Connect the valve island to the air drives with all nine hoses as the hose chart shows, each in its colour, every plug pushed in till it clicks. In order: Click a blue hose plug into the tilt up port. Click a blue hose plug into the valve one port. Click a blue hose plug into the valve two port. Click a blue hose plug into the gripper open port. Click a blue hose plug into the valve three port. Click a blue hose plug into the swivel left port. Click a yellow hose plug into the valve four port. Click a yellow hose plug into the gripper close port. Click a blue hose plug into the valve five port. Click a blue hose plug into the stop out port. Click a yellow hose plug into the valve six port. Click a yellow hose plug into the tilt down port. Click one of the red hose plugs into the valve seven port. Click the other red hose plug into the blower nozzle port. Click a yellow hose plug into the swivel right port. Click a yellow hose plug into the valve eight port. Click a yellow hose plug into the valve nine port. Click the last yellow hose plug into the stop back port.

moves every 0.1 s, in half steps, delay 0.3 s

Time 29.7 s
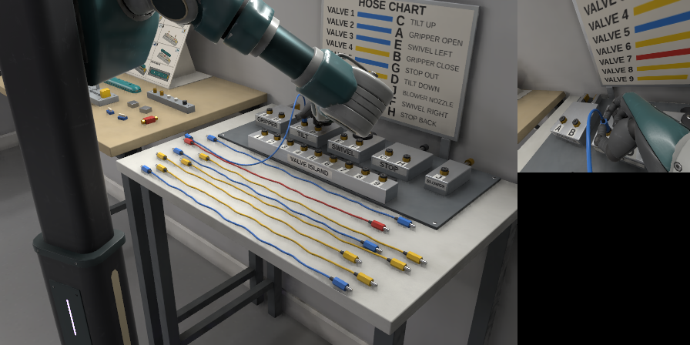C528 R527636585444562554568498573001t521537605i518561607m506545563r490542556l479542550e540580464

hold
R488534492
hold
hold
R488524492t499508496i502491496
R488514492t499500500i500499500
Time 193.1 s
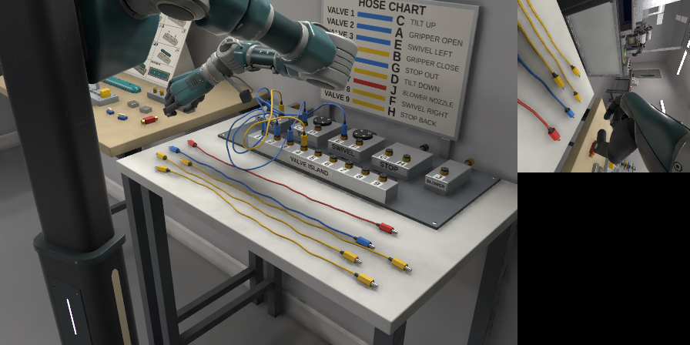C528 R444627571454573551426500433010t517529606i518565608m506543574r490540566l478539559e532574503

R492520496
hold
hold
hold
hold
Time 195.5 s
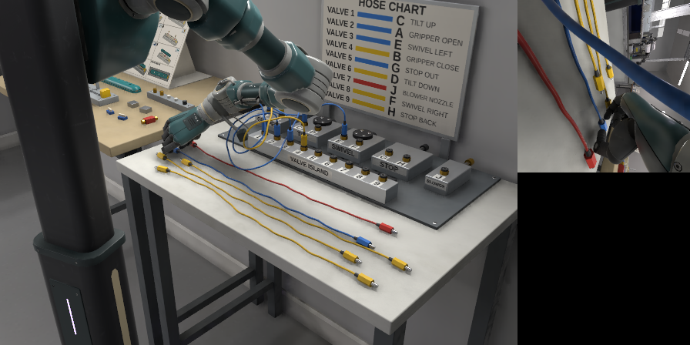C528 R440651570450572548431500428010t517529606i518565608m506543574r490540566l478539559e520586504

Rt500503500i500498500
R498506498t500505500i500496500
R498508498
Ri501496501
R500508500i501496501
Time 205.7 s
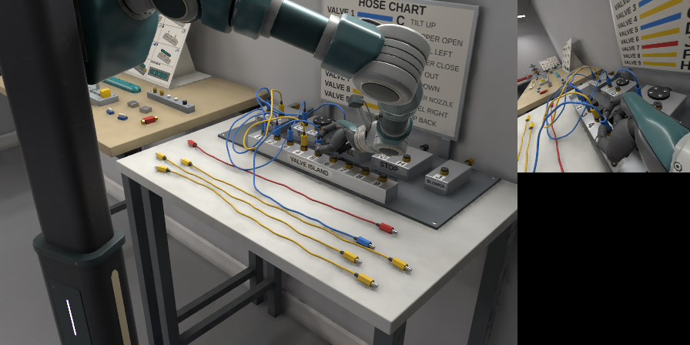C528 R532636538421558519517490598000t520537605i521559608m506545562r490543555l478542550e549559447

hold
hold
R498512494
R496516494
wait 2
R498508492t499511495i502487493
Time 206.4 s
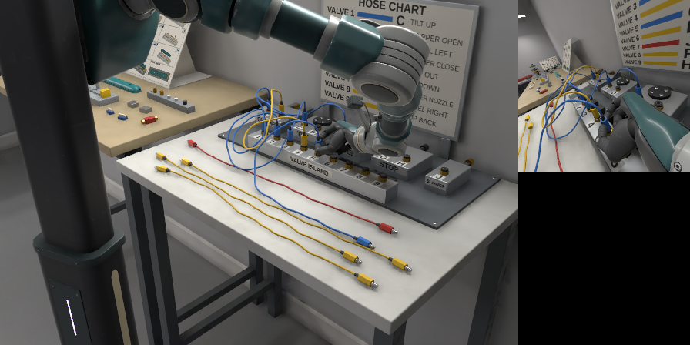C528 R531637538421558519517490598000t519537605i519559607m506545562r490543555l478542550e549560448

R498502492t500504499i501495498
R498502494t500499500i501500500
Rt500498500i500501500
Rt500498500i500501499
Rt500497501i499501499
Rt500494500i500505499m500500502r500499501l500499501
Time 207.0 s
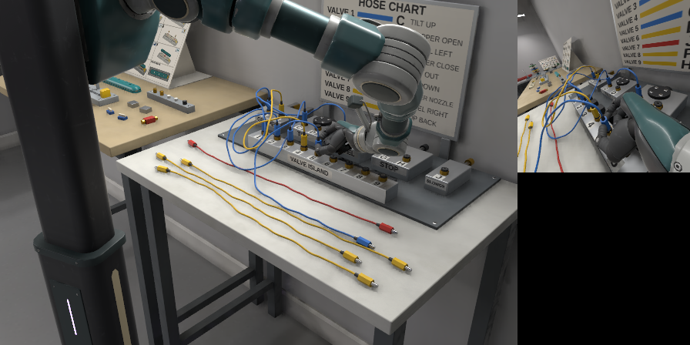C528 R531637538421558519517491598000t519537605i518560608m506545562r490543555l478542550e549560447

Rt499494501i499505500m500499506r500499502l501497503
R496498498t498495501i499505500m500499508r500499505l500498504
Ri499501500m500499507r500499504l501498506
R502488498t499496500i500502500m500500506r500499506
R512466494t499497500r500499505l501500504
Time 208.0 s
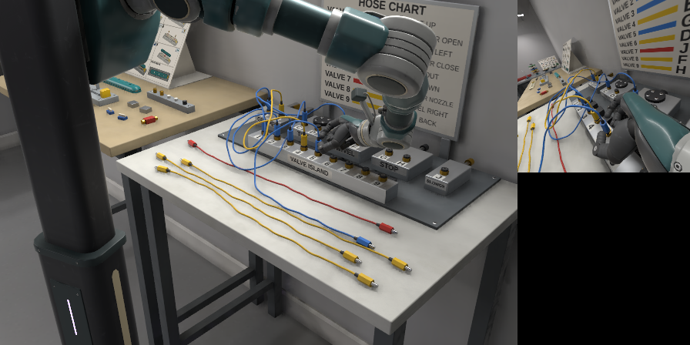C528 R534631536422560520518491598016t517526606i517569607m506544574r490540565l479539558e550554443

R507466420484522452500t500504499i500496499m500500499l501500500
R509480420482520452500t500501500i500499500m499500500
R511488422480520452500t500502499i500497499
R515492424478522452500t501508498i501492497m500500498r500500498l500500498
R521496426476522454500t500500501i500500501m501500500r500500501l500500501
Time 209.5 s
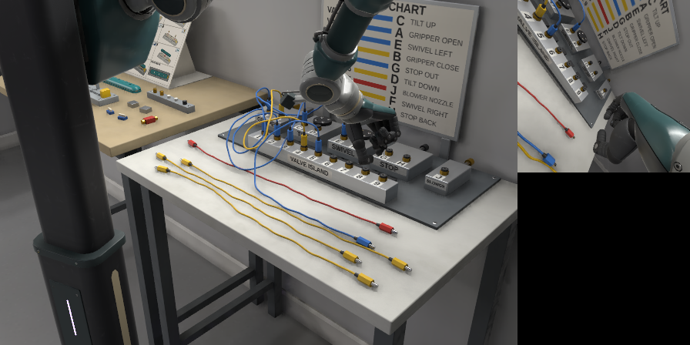C528 R556615473536590474562498578011t518529607i517565608m506543574r490540566l478539559e541504422

R466574466490508492500
R478564474
R490544484
R496522494
R498506500
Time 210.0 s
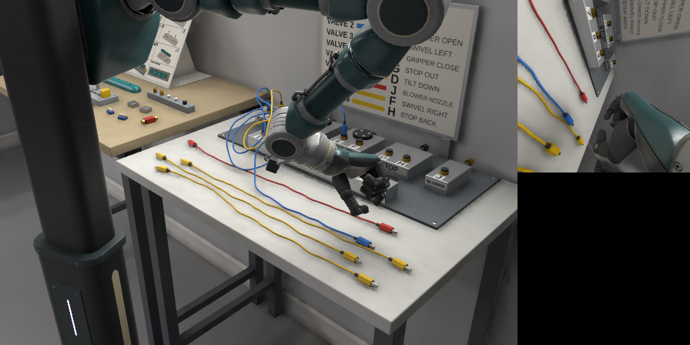C528 R551633457548572450572500569011t518529607i517565608m506543574r490540566l478539559e548533428

hold
hold
hold
hold
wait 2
R494512510
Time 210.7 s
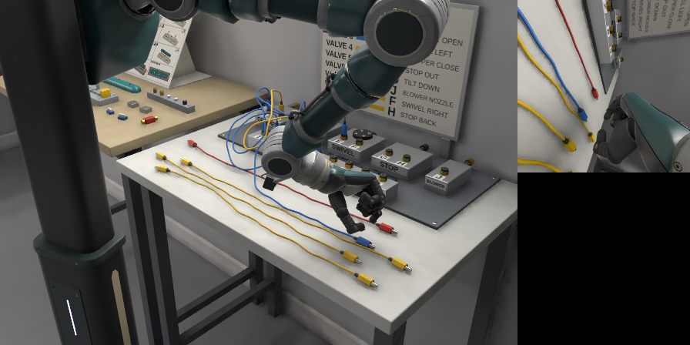C528 R550639455548572449572500569011t518529607i517565608m506543574r490540566l478539559e548539429

R490526520502498500500
R488536520
R490538514500498500500
R494532508
R498524504
R504512506
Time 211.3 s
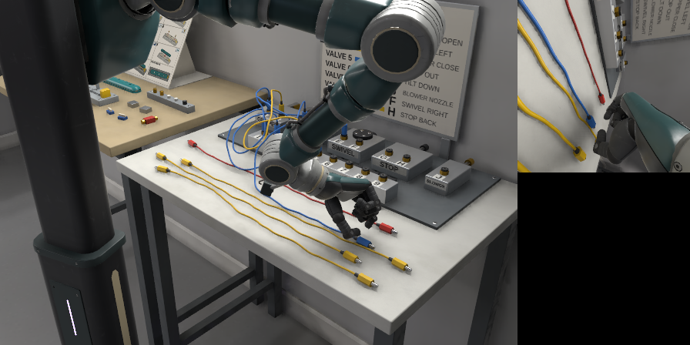C528 R549645458548572450572500570011t518529607i517565608m506543574r490540566l478539559e548544430

R508502512
R512498514
R512500514
hold
R500498504
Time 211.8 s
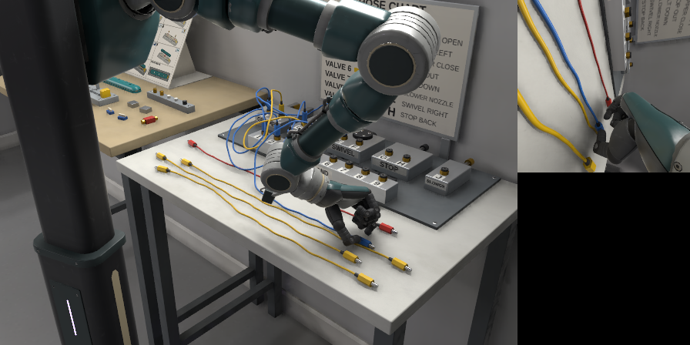C528 R550649460548572450572500570011t518529607i517565608m506543574r490540566l478539559e547549431

hold
hold
R498502500
R498510500
R498520500
R498518500
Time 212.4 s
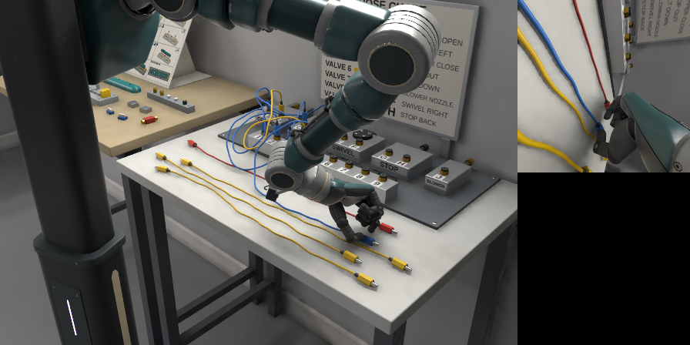C528 R552649462548572450572500570011t518529607i517565608m506543574r490540566l478539559e547549432

R498510500t500503500i500497500
Rt501505500i500496500
R496506500
Ri500496500
Ri500496500
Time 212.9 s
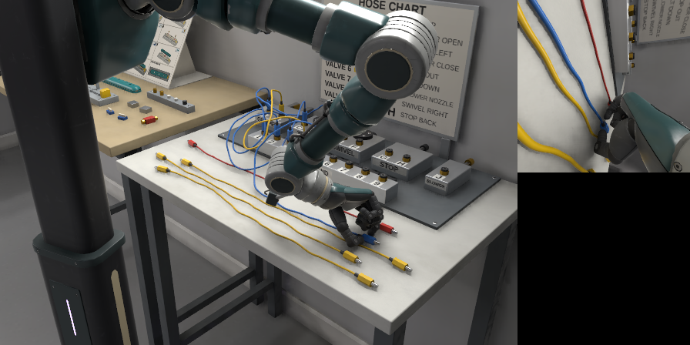C528 R552652462549572451572499570010t516529606i518565607m506543574r490540566l478539559e547551432

hold
Rt501502501i500496501
R496506498t501502500
Rt501503500i500495500
R496506496t501498500i500499500
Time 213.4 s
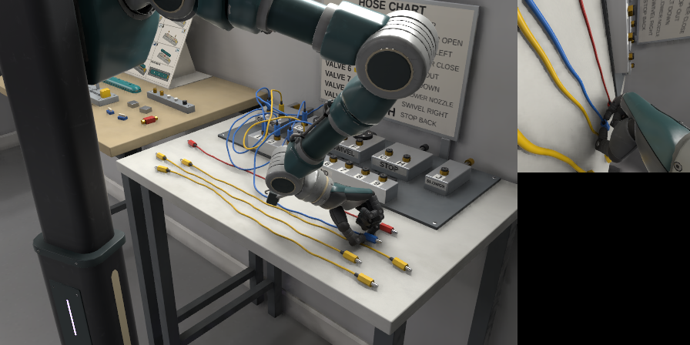C528 R552651462549572451572499570004t516534606i518562608m506543574r490540566l478539559e547551432

Rt502505497i501493497m500500499r500500499l501500499
Rt503512493i503487493m500500497r500500497l501500497
Rt503517490i504483490
R494504498m500500497r500500497
Ri503484492m500500497r500500497l501501498
Rt503516491m500500497l501501498
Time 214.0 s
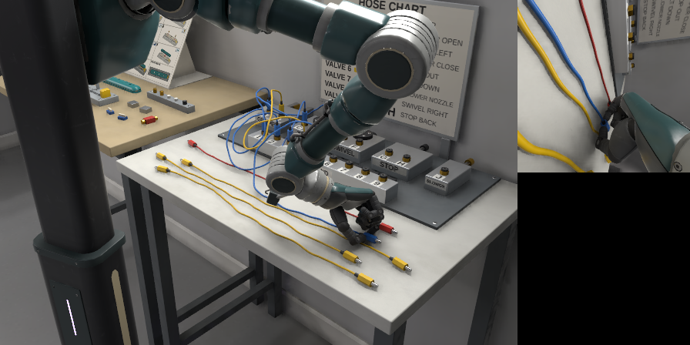C528 R552652462549572451572499570002t517535605i519560607m506543572r490540564l479539557e547551432

Rm500500497r500500497l500501498
R496500498t503517490i503483491m500500497r500500497l500500498
R496478498
R498448502500498502500m500500497r500501497l500501498
R504416510510496510500t503516491i502485491m500500497l500501498
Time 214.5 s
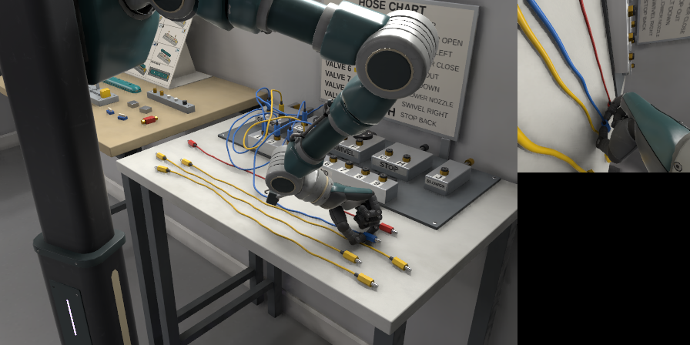C528 R552651462548572451572500570001t517536606i518560607m506543568r490540560l479540554e547551432

R506396518520494520500t502511494i500489494
R510386528530494530500t501509495i500491495m500501498r500501498l500501498
R512388534536492540500l500501499
R518402546538490544500t501511494i502490495m500502499r499502499
R524420554536490544500t501513492i502488493
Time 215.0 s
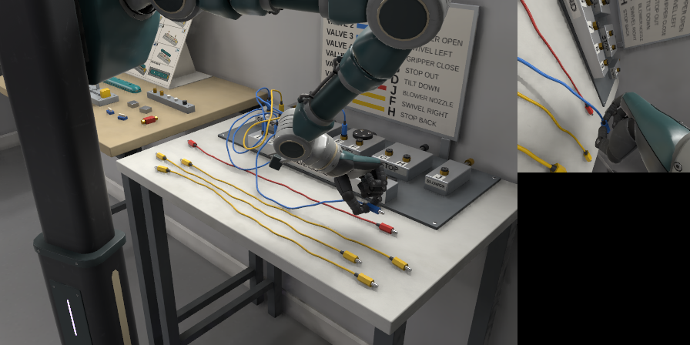C528 R553633465542581460569500572001t518535607i518559608m506543564r490541557l478541551e548532428

R530444562536490546500t502515491i503487492
R537466568536490548500t502516490i503485491
R541484572536490548500t502518489i504484490
R543494572534490548500
R543500574534488548500i503483490
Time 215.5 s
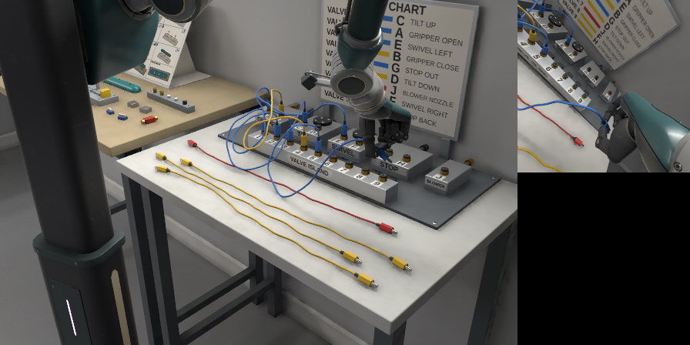C528 R558613480508600494563500578002t518535606i518559608m506545562r490543556l478542551e537495421

R543504576532490548500t502517490i503485491
R543508580532490548500t502515491i503486492
R545512584530490548500t501511494i502490495r500501499
R547518588528490548500t501508496i501492496
R547526590524490544500t501509495r500501500
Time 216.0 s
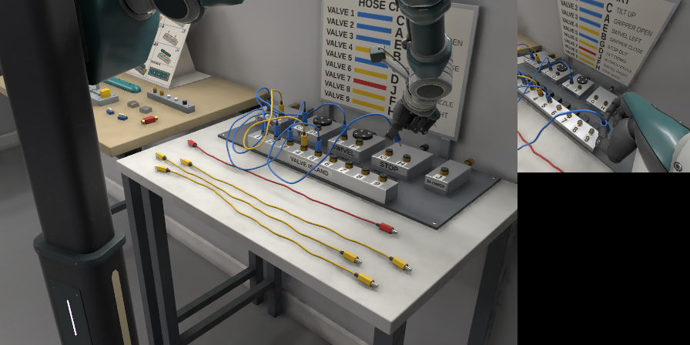C528 R568612501463590523555501584002t517535607i519559608m506545562r490543556l478542551e541510419

R541536588518492532500i501491495
R535546580510494518500t502511494i502489494
R522546562504498508500t502513493i503487493
R514538542t502515491i503486492
R506522520t502517490i501485490
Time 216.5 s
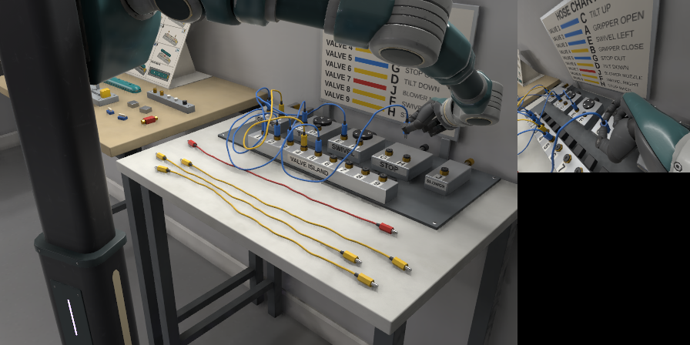C528 R580619525431563536546500589002t517535607i518559608m506545562r490544556l478542551e551542437

R500508506
Rt503511494i502489493
Rt502508497i502492496
hold
hold
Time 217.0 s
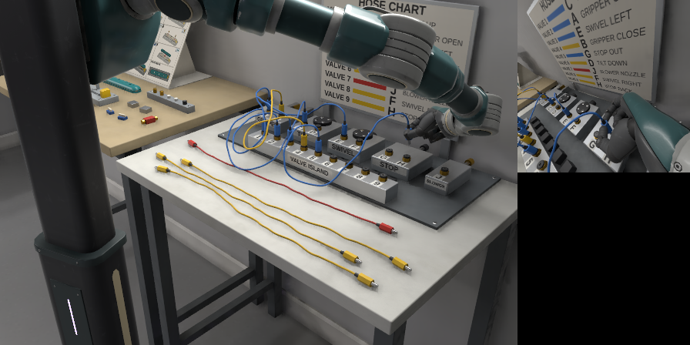C528 R583626533430562536546501589001t517536606i518558608m506545562r490544556l478542551e551556451

Rt501508496i500492495
R496496496
hold
hold
hold
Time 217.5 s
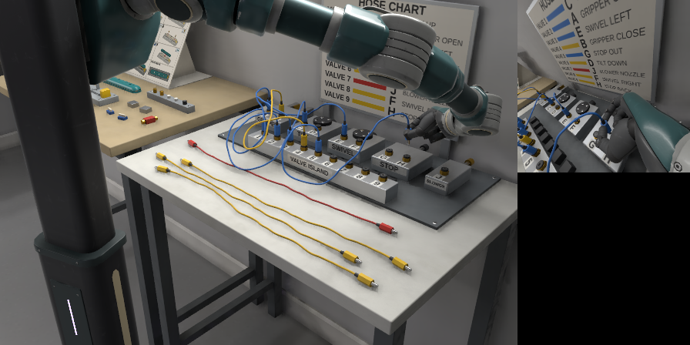C528 R583626533430562536546501589002t518536606i518559608m506545562r490544556l478542551e551556451

R482502506504500502500
R468506514508500506500
R458512518512500508500
R460514518512500508500
R468516512
R480516506502500502500
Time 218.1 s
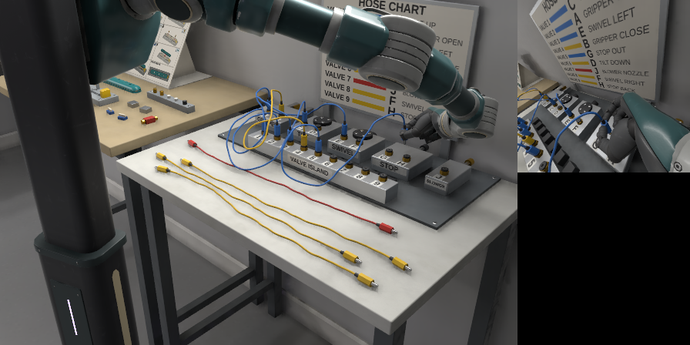C528 R581626534429560537546499589002t518536606i518559608m506545562r490544556l478542551e551556450

R490508502
hold
hold
hold
hold
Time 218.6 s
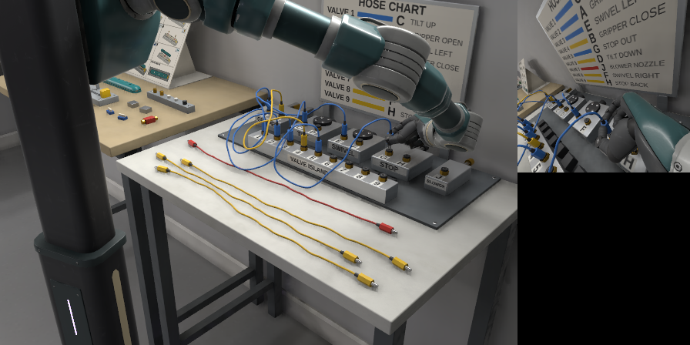C528 R574630537427554541546496589002t518536606i518559608m506545562r490544556l478542551e549560451

R498498500
R498502502
R494506504
R494506504
R496506500
R496506498
R496508498
R496510498
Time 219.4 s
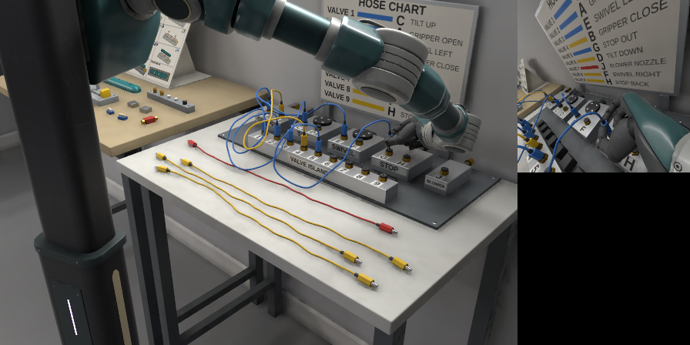C528 R574632538427554541546496589002t518536606i518559608m506545562r490544556l478542551e549562452

R496510498t500509495i502490494
R496510498t500511494i502488493
R496498498t500514493i503486492
hold
hold
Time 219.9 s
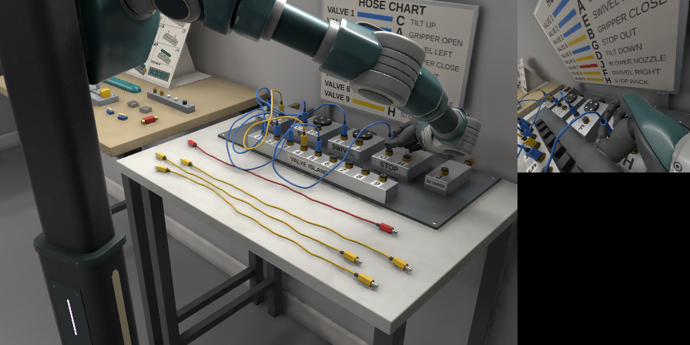C528 R574633538427554541546496589001t519536606i518559607m506545562r490544556l478542551e549563454

Ri503486491
hold
hold
R496496498504500498500t500509496i502489494
R494498498506500498500t500507497i501491495
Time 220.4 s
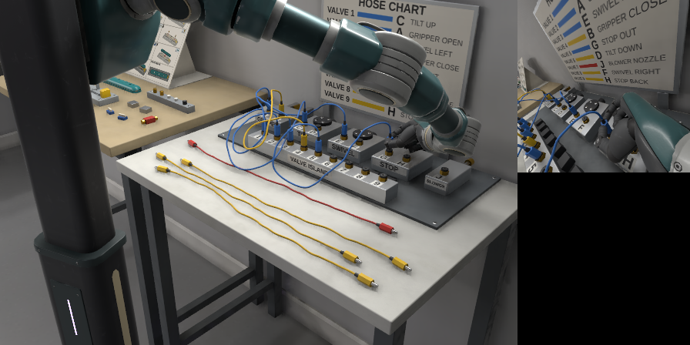C528 R574633538427554541546496589001t518536606i518559608m506545562r490544556l478542551e549563453

R494502498
R494508498502500500500
R496514496t500508497
R496518494t500510496i502489494
R494520492t500512494i503487492
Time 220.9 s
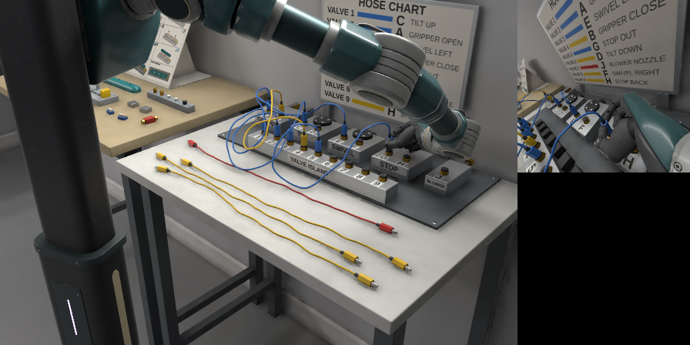C528 R574633538427554542546493588002t518536606i518559608m506545562r490544556l478542551e548563453

R494516494t501514493i503485491
R494510494t501515492i503484489
R494512496t501516492i504482488
hold
hold
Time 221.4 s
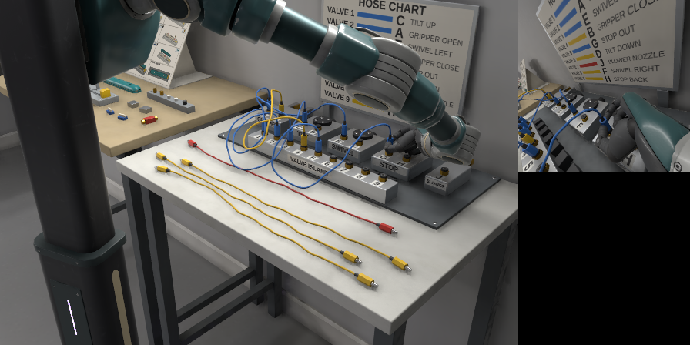C528 R574636538427553543546492588001t518537605i518559608m506545562r490544556l478542550e547566454

hold
hold
hold
hold
R494510496
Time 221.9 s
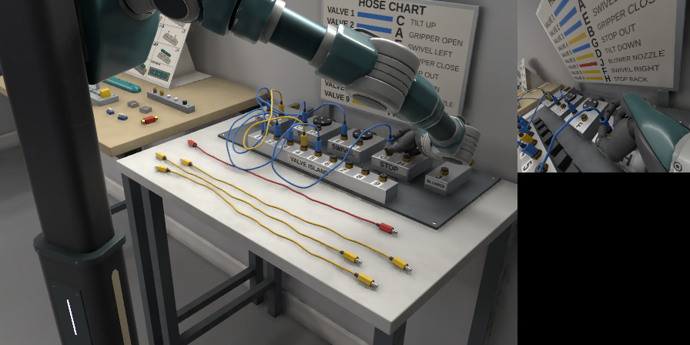C528 R574636538427554543546492588000t519537605i519559608m506545562r490544556l478542550e547566455

R494512498
R494512500
R490512498
R488512496
R488514494
R490514492
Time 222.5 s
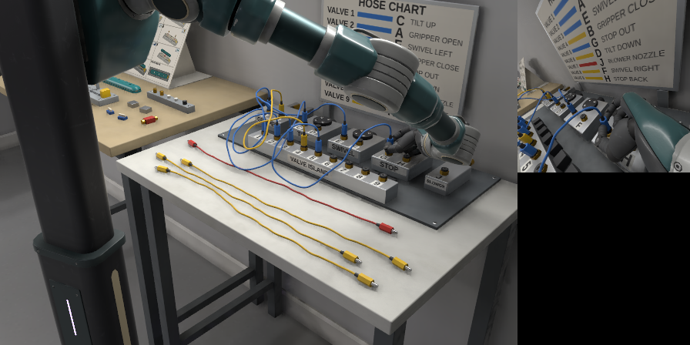C528 R574636538428554543546492588000t519537605i519559608m506545562r490544556l478542550e547566456

hold
R492514494
R492514496
hold
hold
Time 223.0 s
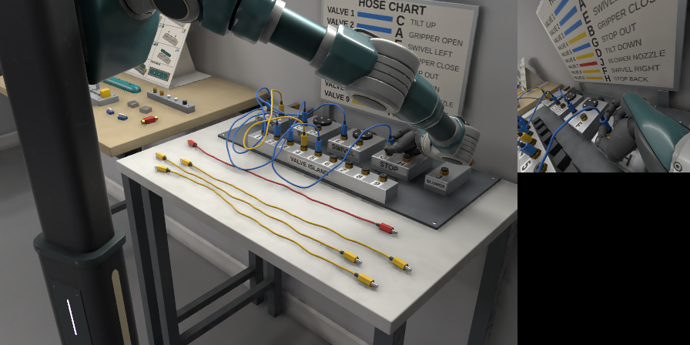C528 R574636538428554543546492588000t519537605i519559608m506545562r490544556l478542550e547566455

R490516494
R490520494
Rt501517490i503483489
R492520496
R492520496
R490520496
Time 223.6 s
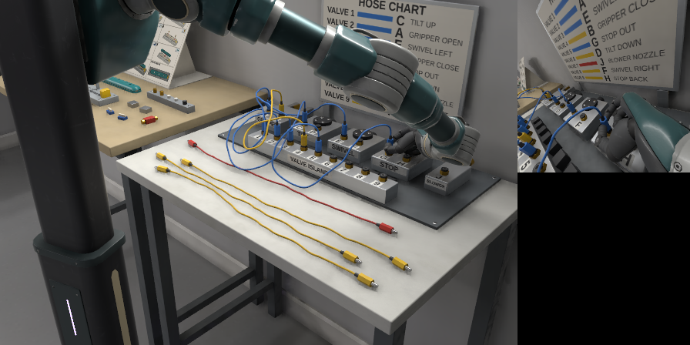C528 R574637538428555543546492588000t519537605i519559608m506545562r490544556l479542550e547567456

hold
hold
R490510496t500509496i501491495
R490502496t499500500i500499500l500500501
R490500496t500499500i500501500l501500500
Rt500498500i500501500l501500500
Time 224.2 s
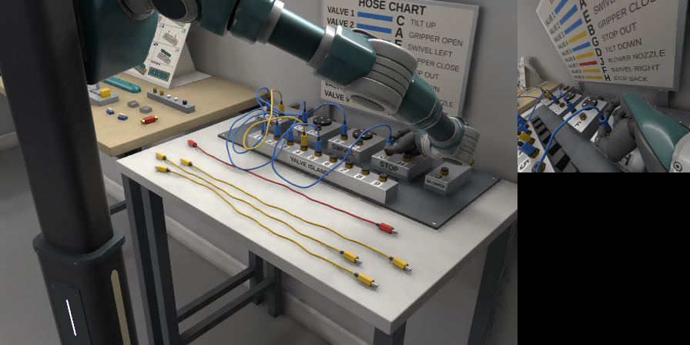C528 R574637538428555543546491588000t520537605i520559608m506545562r490544556l479542549e547567456

Rt501498501i500502499l500500499
Rt501498500i500502499l499500500
Rt499493501i499507499m500499504r500498503l500498503
Rt498494501i498506500m500499506r500499503l501497507
Ri498504500r500499505l500497507
